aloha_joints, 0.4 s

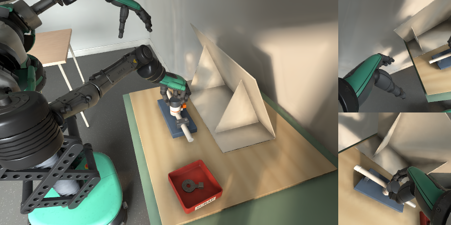R joints 125 74 -120 119 61 -62 62, 521 -297 89, 1 0 -100, 99 -16 1, 30, tips 14 24 124, 24 69 125, 5 69 125, -10 43 56, -22 42 51. L joints 115 19 -79 98 71 -96 77, 494 -40 262, 0 0 -100, -100 0 0, 96, tips 15 12 123, 21 -106 124, 4 -106 125, -13 -107 122, -28 -104 102. Torso joints 221. Camera 268 -786 533, 31 67 -67, 89 -46 -5
[2.011, 0.323, -1.387, 1.716, 1.245, -1.682, 1.344, 1.00, 0.015, 0.012, 0.123, 0.021, -0.106, 0.124, 0.004, -0.106, 0.125, -0.013, -0.107, 0.122, -0.028, -0.104, 0.102, 2.182, 1.286, -2.090, 2.069, 1.071, -1.079, 1.083, 0.31, 0.014, 0.024, 0.124, 0.024, 0.069, 0.125, 0.005, 0.069, 0.125, -0.010, 0.043, 0.056, -0.022, 0.042, 0.051, 0.221]

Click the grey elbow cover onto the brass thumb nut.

[2.014, 0.324, -1.385, 1.718, 1.246, -1.684, 1.345, 1.00, 0.015, 0.012, 0.123, 0.021, -0.106, 0.124, 0.004, -0.106, 0.125, -0.013, -0.107, 0.122, -0.028, -0.104, 0.102, 2.183, 1.283, -2.086, 2.067, 1.095, -1.094, 1.071, 0.37, 0.014, 0.021, 0.124, 0.023, 0.072, 0.126, 0.005, 0.072, 0.126, -0.010, 0.043, 0.056, -0.021, 0.041, 0.052, 0.221]
